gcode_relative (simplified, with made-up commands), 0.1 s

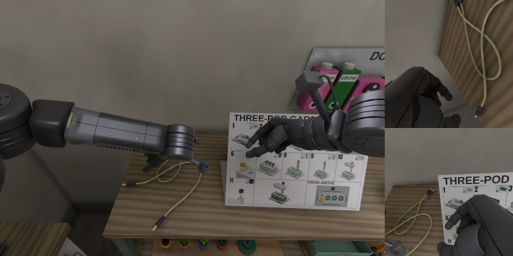R 424 -142 252, 4 65 -76, 95 -25 -17, 12, tips 15 27 124, 15 66 125, 6 43 74, -10 40 66, -21 39 60. L 491 140 116, -8 65 -76, -99 4 14, 14, tips 15 -27 125, 15 -68 126, 6 -43 74, -10 -40 66, -21 -39 59. Base. Head 0 33. Camera 123 -2 548, 79 0 -61, 0 -100 0

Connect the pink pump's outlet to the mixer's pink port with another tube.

T1 G91 G1 X0.0 Y0.0 Z0.0 A0.0 B0.0 C0.0 S12.8
T2 G91 G1 X0.7 Y14.8 Z-14.8 A1.1 B-1.6 C1.9 S13.5
